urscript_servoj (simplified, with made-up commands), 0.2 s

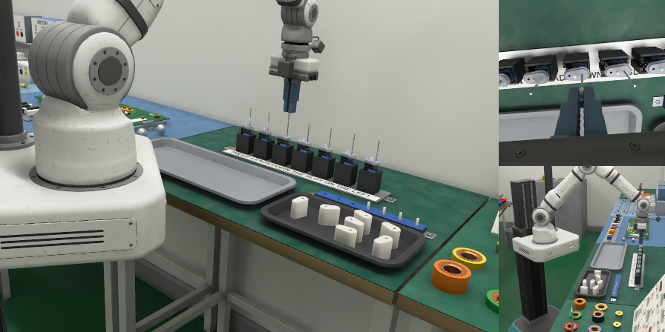R joints -38 38 92 0 50 3, 516 361 955, -1 0 -100, 58 -81 0, 4. Torso joints 528. Base. Camera 97 -739 1212, 27 90 -33, 96 -26 7
servoj([-0.6700, 0.6674, 1.6096, 0.0003, 0.8716, 0.0485])
rq_move(246)
set_torso([0.528])
set_base([0.000, 0.000, 0.0000])

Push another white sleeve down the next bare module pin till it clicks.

servoj([-0.6702, 0.6716, 1.6121, 0.0003, 0.8653, 0.0487])
rq_move(255)
set_base([0.000, 0.000, 0.0003])
